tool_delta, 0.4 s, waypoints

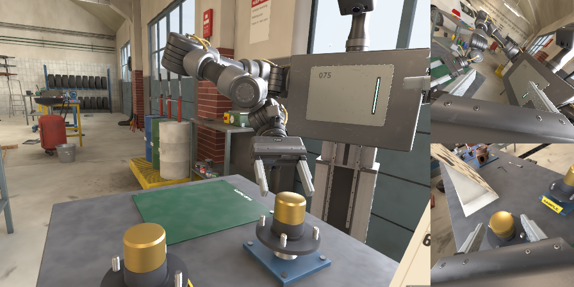R 143 183 449, 6 57 -82, -100 0 -7, 78. L 386 -43 477, -60 7 80, 73 -38 57, 110. Base. Camera 314, 1 21 98, 100 -3 0

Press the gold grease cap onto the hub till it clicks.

R536506430500499500500 L500501501500500500500 B500500500
